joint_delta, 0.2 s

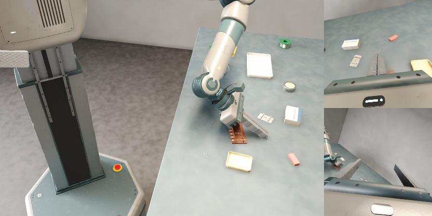R joints 51 25 -9 118 -92 70 -32, 604 -72 563, 33 94 -7, 88 -28 39, 128. L joints 21 73 -70 118 -3 -82 -58, 456 586 17, 50 61 -61, 77 -64 0, 1. Torso joints 839. Camera 1009 -31 806, -68 31 -67, 42 91 -1

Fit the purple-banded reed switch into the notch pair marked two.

L505509504516509492494499
